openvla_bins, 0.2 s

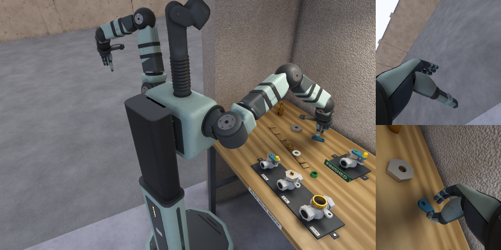R 641 40 1192, 8 82 57, 64 -48 60, 32, tips 12 17 104, 20 62 105, 5 62 105, -8 34 56. L -425 -321 1342, 5 80 60, 41 53 -74, 81, tips 13 10 103, 18 -89 104, 3 -89 105, -11 -90 102. Base. Camera 810, -7 -81 -58

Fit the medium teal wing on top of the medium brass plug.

128 130 131 127 123 125 103 128 128 128 128 128 128 128 128 128 128 128 128 128 128 128 128 128 128 255 128 128 128 128 128 128 128 128 128 128 128 128 128 128 128
